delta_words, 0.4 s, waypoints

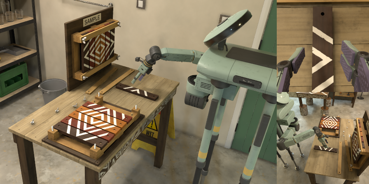R 53 906 1769, -41 88 23, 48 0 88, 64. Base. Camera 1006, 4 49 87, 100 -7 0

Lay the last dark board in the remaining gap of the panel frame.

R right 10 down 67 near 5 B500500500
